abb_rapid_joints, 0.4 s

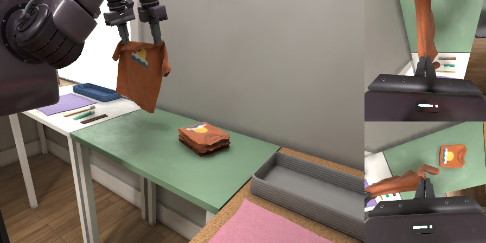R joints 140 14 -118 87 -74 34 170, 544 -65 390, 26 -1 -97, -18 -98 -4, 2. L joints 143 22 -124 93 -70 34 57, 545 118 377, 25 0 -97, -95 18 -25, 3. Torso joints 734. Base. Camera -192 -777 482, 72 58 -38, 63 -78 2
T_ROB_R: MoveAbsJ [140.2,14.2,-118.1,87.1,-74.1,34.4,169.8], vmax, fine, tool0;
T_ROB_R: g_MoveTo 2.2;
T_ROB_L: MoveAbsJ [143.0,21.7,-124.1,93.4,-69.8,33.8,57.1], vmax, fine, tool0;
T_ROB_L: g_MoveTo 3.2;
Set_torso [734.1];
Set_base [0.0,0.0,0.0];

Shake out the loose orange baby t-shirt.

T_ROB_R: MoveAbsJ [139.1,13.8,-119.0,85.8,-73.0,32.2,168.6], vmax, fine, tool0;
T_ROB_R: g_MoveTo 0.0;
T_ROB_L: MoveAbsJ [141.3,20.7,-124.5,92.3,-68.4,30.9,57.5], vmax, fine, tool0;
T_ROB_L: g_MoveTo 1.3;
Set_base [0.0,-0.1,0.0];
